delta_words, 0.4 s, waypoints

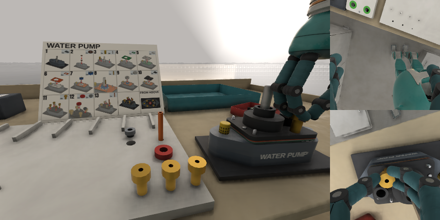R 244 79 231, 1 100 -2, -100 1 1, 13, tips 0 -15 144, 12 11 145, -12 18 146. L -355 -209 -18, 0 100 0, 88 0 48, 126, tips 0 75 145, 12 -74 147, -12 -74 147. Base. Head -29 18. Camera 189, 0 31 95, 100 0 0

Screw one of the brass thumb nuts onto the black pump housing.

R left 1 up 1 away 4 ccw 9 open 3t500498500i500502500m500501500 L right 0 B500500500 E501499
